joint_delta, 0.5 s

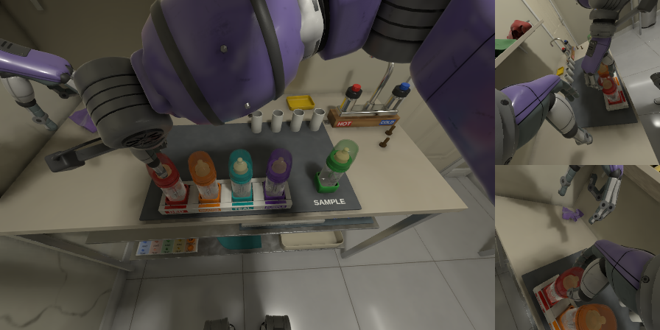R joints 134 0 -105 107 63 -65 88, 416 176 178, 0 0 -100, 86 51 0, 41, tips 15 17 124, 24 73 125, 6 74 125, -11 43 56. L joints 142 75 -106 97 125 -72 -50, 469 307 261, 0 0 -100, -36 93 0, 80, tips 15 1 125, 23 -94 125, 6 -94 125, -10 -40 66. Torso joints 415. Base. Head -3 53. Camera 166 -4 487, 61 -3 -80, -5 -100 0

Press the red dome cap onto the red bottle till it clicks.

R512511515505519501476507t500495500i500505500m500505500r500499500 L500500500501500500500501t500500500i500500500m500500500r500500500 B500500500
